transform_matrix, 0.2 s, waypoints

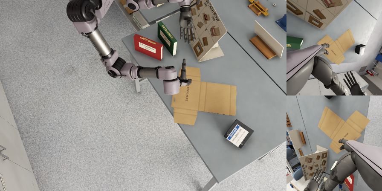R 526 -121 337, -12 99 -7, 25 -3 -97, 96, tips 23 -32 114, 30 143 97, 5 134 117, -20 145 97, -45 124 83. L 474 117 337, 29 -95 -7, -21 -14 97, 96, tips 23 32 114, 30 -143 97, 5 -134 118, -20 -145 97, -44 -122 85. Base. Camera 674 -946 1581, -21 42 -88, 93 37 -5
right matrix: 0.961 0.251 -0.118 0.526 0.131 -0.034 0.991 -0.121 0.244 -0.968 -0.066 0.337; gripper: 0.096; thumb: 0.023 -0.032 0.114; index: 0.030 0.143 0.097; middle: 0.005 0.134 0.117; ring: -0.020 0.145 0.097; little: -0.045 0.124 0.083
left matrix: 0.933 -0.211 0.293 0.474 0.268 -0.136 -0.954 0.117 0.241 0.968 -0.070 0.337; gripper: 0.096; thumb: 0.023 0.032 0.114; index: 0.030 -0.143 0.097; middle: 0.005 -0.134 0.118; ring: -0.020 -0.145 0.097; little: -0.044 -0.122 0.085
base: 0.000 0.000 0.000

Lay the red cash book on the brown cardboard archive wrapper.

right matrix: 0.961 0.251 -0.117 0.526 0.130 -0.035 0.991 -0.121 0.244 -0.967 -0.067 0.337; thumb: 0.023 -0.032 0.113; index: 0.030 0.143 0.096; little: -0.045 0.124 0.084
left matrix: 0.933 -0.211 0.293 0.474 0.269 -0.136 -0.954 0.117 0.241 0.968 -0.070 0.337; index: 0.030 -0.143 0.096; little: -0.045 -0.122 0.085
base: -0.013 -0.026 0.101
